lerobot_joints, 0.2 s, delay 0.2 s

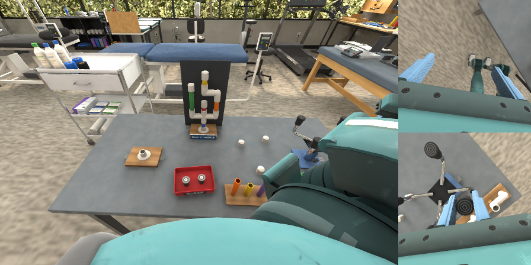R joints 106 136 -84 92 -107 91 -158, 57 -735 255, 11 -27 -96, -93 -36 0, 29. L joints -29 128 29 105 120 -77 30, 426 336 320, 0 0 -100, 0 -100 0, 110. Torso joints 369. Base. Head -34 44. Camera 97 -46 581, 59 -41 -69, -57 -82 0
{"right_j1.pos": 105.6, "right_j2.pos": 135.9, "right_j3.pos": -84.0, "right_j4.pos": 92.3, "right_j5.pos": -107.2, "right_j6.pos": 91.4, "right_j7.pos": -158.2, "right_grip.pos": 26, "left_j1.pos": -29.3, "left_j2.pos": 127.9, "left_j3.pos": 28.6, "left_j4.pos": 104.7, "left_j5.pos": 120.5, "left_j6.pos": -76.6, "left_j7.pos": 29.9, "left_grip.pos": 100, "t1.pos": 368.9, "forward.pos": 0.0, "left.pos": 0.0, "turn_left.pos": 0.0, "pan.pos": -34.4, "tilt.pos": 43.9}

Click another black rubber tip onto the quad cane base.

{"right_j1.pos": 107.7, "right_j2.pos": 136.4, "right_j3.pos": -88.6, "right_j4.pos": 88.8, "right_j5.pos": -109.1, "right_j6.pos": 87.0, "right_j7.pos": -161.2, "right_grip.pos": 25, "left_j1.pos": -29.3, "left_j2.pos": 127.9, "left_j3.pos": 28.6, "left_j4.pos": 104.6, "left_j5.pos": 120.5, "left_j6.pos": -76.6, "left_j7.pos": 29.9, "left_grip.pos": 100, "t1.pos": 368.6, "forward.pos": 0.0, "left.pos": 0.0, "turn_left.pos": 0.0, "pan.pos": -34.4, "tilt.pos": 43.9}
